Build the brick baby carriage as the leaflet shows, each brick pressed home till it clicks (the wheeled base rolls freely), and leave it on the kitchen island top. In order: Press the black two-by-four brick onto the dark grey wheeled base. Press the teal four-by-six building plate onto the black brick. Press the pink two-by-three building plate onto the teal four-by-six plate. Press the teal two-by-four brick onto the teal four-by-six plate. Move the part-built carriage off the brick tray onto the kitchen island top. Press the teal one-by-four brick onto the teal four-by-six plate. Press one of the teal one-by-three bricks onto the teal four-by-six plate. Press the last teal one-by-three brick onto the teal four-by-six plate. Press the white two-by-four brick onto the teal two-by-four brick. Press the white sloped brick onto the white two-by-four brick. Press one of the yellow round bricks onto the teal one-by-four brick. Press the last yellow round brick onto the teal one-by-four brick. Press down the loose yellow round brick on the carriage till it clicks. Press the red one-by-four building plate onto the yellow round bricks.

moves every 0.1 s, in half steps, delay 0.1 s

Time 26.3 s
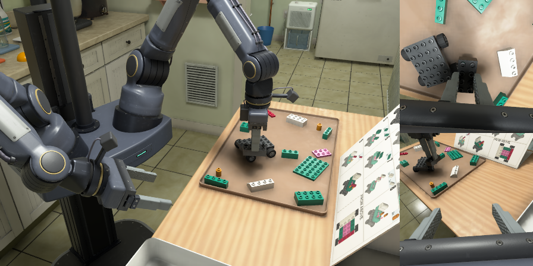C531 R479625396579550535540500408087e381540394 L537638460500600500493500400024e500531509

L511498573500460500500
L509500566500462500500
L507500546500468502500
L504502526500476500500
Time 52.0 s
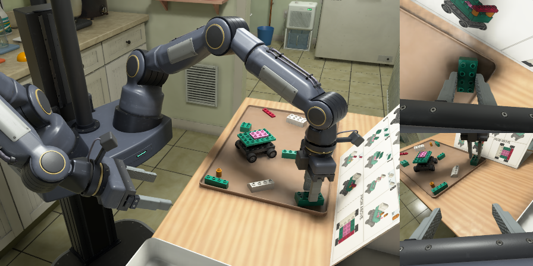C531 R479625396579550535540500408087e381539395 L567650421500600501504501400031e516565475

hold
L499500502500500500469
hold
hold
hold
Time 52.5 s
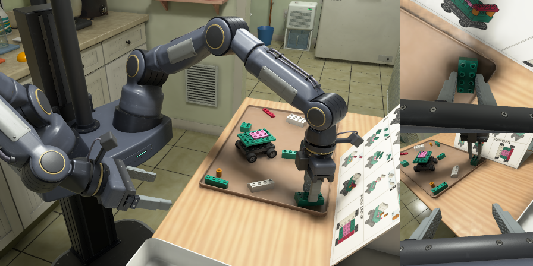C531 R479625396579550535540500408087e381539395 L567651421500600501504501400031e516565475

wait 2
L499498502
L499492502
L499480502
L497454505498510500500
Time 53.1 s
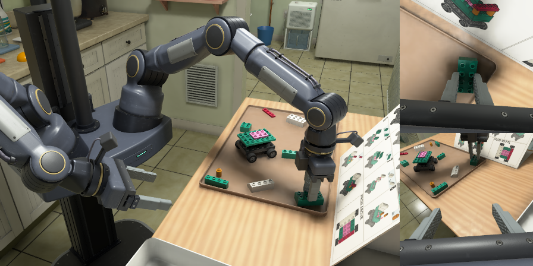C531 R479625396579550535540500408087e381539395 L567650421500600501504501400024e516565475

L494432510498522500500
L487422522500530500500
L479424534500536500500
L470444548500538500500e488442554
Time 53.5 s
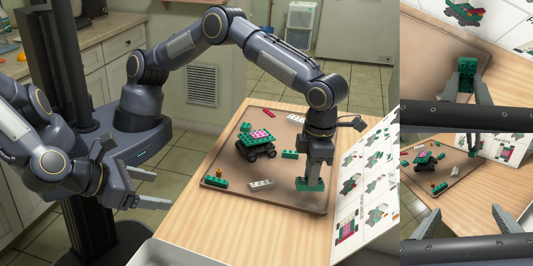C531 R479625396579550535540500408087e381539395 L565638423500600500491500400024e514558479

L461468561500538500500
L457488570500538500500
L453494577500538500500
L451498579502538501500
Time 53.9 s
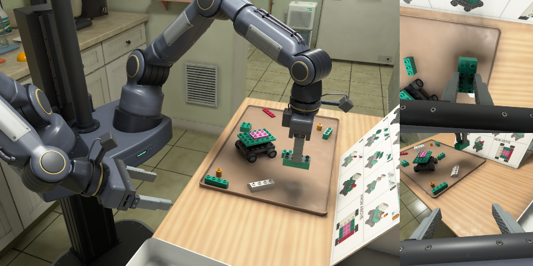C531 R479625396579550535540500408087e381539395 L558630435501600500463500407024e511545492

L451498579502538501500
L451500579500538500500
L453500577500536500500
L453498577500538502500
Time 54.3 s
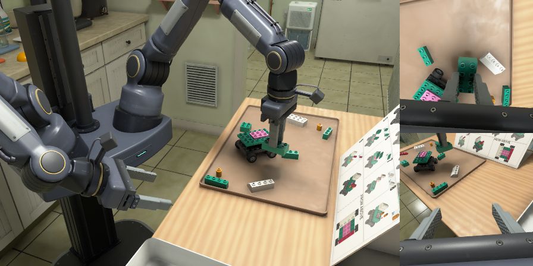C531 R479625396579550535540500408087e381540395 L548630451501600500438500421024e505535507

L451498578500538502500
L456498572500538500500
L461498561500538500500
L470498548500538500500
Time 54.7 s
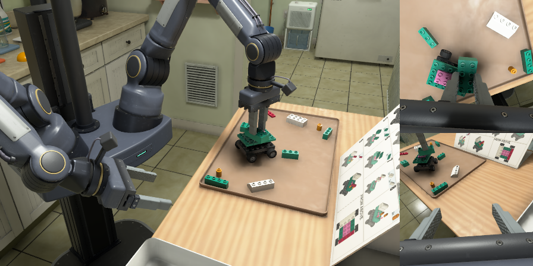C531 R479625396579550535540500408087e381540395 L538630467500600500419500441024e498529521

L479500534500536500500
L488502519502528501500
L494504510502520501500
L497506505500510500500
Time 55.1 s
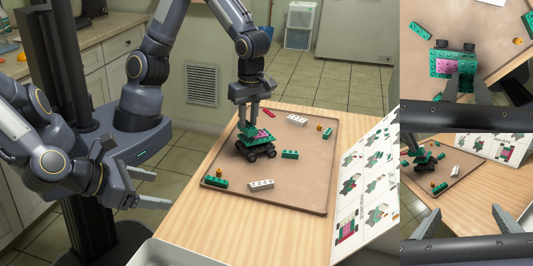C531 R479625396579550535540500408087e381540394 L533630474500600500407500464024e495527527

L499510502
L498508500
L500504500500500500500
hold
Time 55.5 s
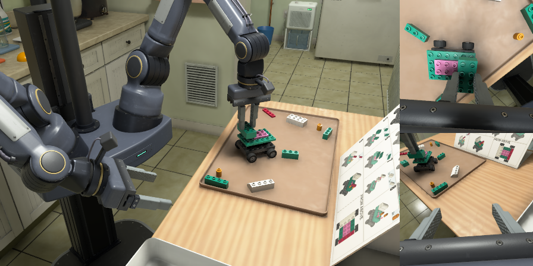C531 R479625396579550535540500408087e381540394 L533632475500600500405500468024e495528526

L499500502
hold
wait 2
L500504498500498500500
L501510496500496500500
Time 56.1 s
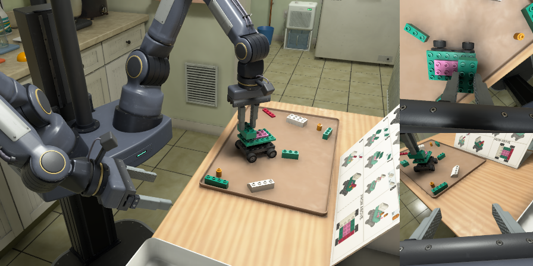C531 R479625396579550535540500408087e381540395 L533632475500600500405500468024e496528526

L501510496
L500508498
L498506500
L499506502
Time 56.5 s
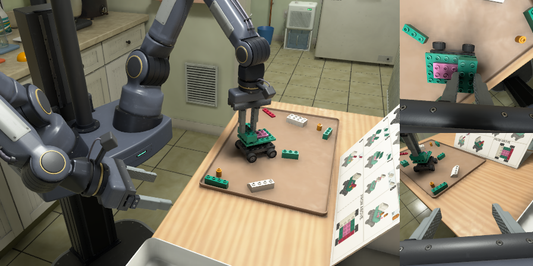C531 R479625396579550535540500408087e381540394 L533635474500600500406500467024e497529525

L499508502
L499510502
L499512502
L499514502
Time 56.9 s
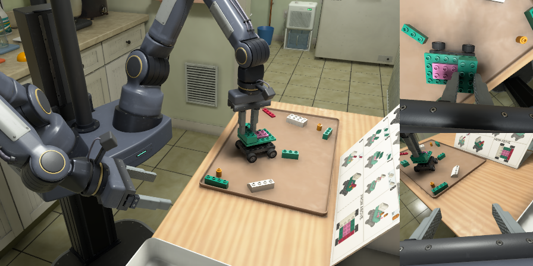C531 R479625396579550535540500408087e381540394 L533635474500600500406500467024e497529524

L499516502
L499520502
L499522502
L499524502
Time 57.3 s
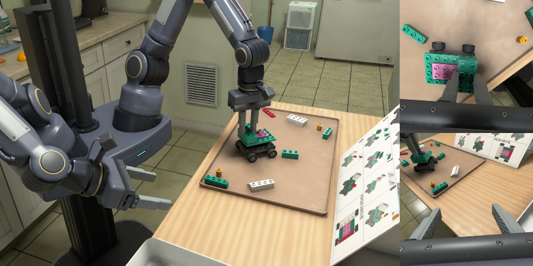C531 R479625396579550535540500408087e381540394 L533635474500600500406500467024e498529524

L499526502
L499524502
hold
hold
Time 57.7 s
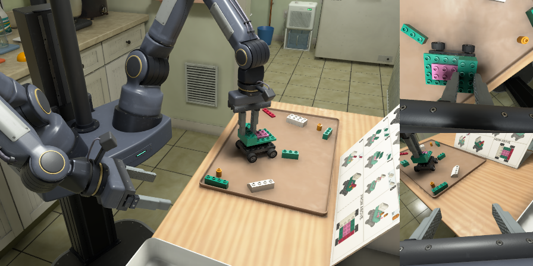C531 R479625396579550535540500408087e381540394 L534636474500600500406500466024e498529524

hold
L499516502
L497510503
L496504501
L496498501
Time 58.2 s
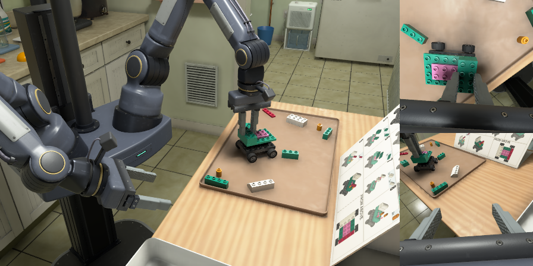C531 R479625396579550535540500408087e381540394 L533636474500600500406500466024e498529524

L495490497
L493478489500500500500
L485462471
L476450450
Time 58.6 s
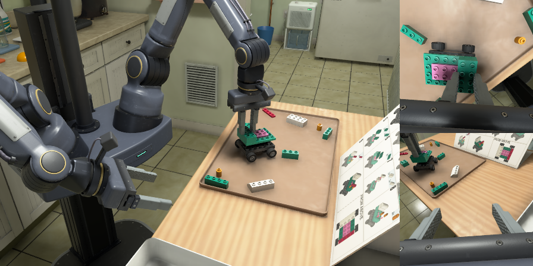C531 R479625396579550535540500408087e381540395 L533634473500600500406500467024e497529524

L467460430500498500500
L462478417
L460492409500498500500
L459496407
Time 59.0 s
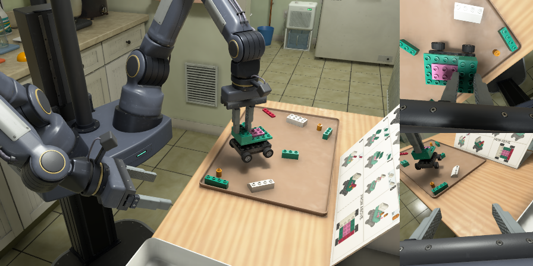C531 R479625396579550535540500408087e381540395 L527627459500600500406500465024e497528519

L458500409498496499500
L456500410
L457498407500496500500
L459498407500496500500
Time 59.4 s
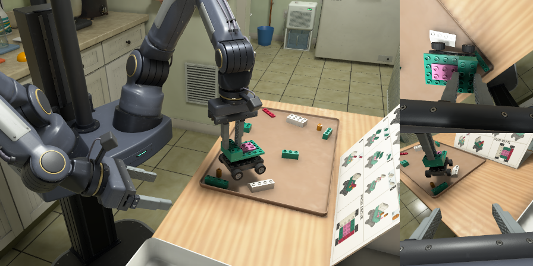C531 R479625396579550535540500408087e381539395 L518627439500600500407500463024e498531505

L458500409
L458498409
L462498419
L467502430498498500500
